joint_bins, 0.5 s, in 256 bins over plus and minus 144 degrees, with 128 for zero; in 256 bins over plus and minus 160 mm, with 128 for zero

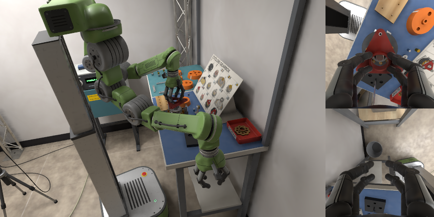R joints 64 -18 77 48 138 130 -96, 286 -576 131, 10 -2 -99, -97 24 -10, 25, tips 18 -20 146, 18 21 147, -18 21 147, -18 -20 147. L joints -38 -20 77 56 119 149 -7, 394 -47 156, -1 0 -100, 96 28 -1, 32, tips 19 24 146, 18 -24 146, -18 -25 146, -18 25 146. Torso joints 776. Base. Camera 9 -951 759, 27 79 -56, 92 -38 -11

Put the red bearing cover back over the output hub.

128 128 128 128 128 128 128 50 128 128 128 128 128 128 128 128 128 128 128 128 128 129 125 130 130 126 130 35 128 128 128 128 128 128 128 128 128 128 128 128 128 128 128 128
